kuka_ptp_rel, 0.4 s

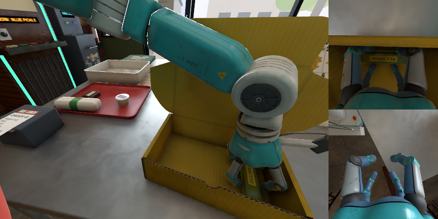R joints 67 81 -73 138 -105 70 -61, 352 -271 174, 20 9 -98, 71 -70 8, 46, tips 0 -30 123, 29 0 123, 0 29 123, -30 0 123. L joints 74 21 -92 94 -115 58 -27, 391 -22 23, 12 -23 -97, -54 -83 13, 55, tips 0 34 123, 34 0 123, 0 -34 123, -36 0 123. Torso joints 489. Base. Head 34 34. Camera 150 50 302, 69 46 -56, 56 -83 0

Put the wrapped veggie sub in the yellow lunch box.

R: GRIP(46.2)
L: PTP_REL {A1 5.59, A2 4.70, A3 4.37, A4 7.67, A5 5.54, A6 4.97, A7 1.30}
L: GRIP(56.1)
L: SET_thumb({thumb_x 0.0, thumb_y 0.9, thumb_z 0.0})
L: SET_ring({ring_x 3.2, ring_y 0.0, ring_z -0.2})
